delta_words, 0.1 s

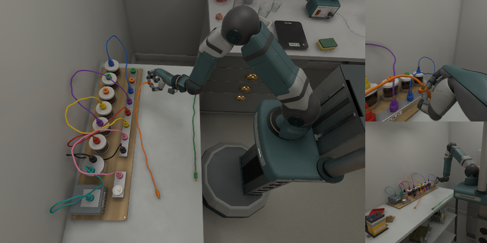R -107 861 603, -70 70 -10, -41 -28 87, 3, tips 18 34 106, 19 58 107, 7 45 62. Base. Camera 994, 5 90 44, 100 -6 0

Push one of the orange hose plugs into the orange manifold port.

R left 25 up 9 away 27 tipnear 9 cw 6 tipleft 11 close 3t501511494i502488492m500500500 B500500500
